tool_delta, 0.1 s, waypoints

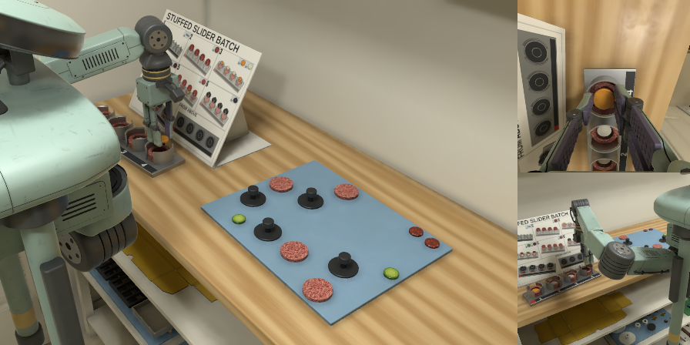R -218 673 1205, 1 100 -1, -70 0 -71, 30. Base. Camera 757, 1 54 84, 100 -2 0

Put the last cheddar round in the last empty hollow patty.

R489502504500499500498 B500500500
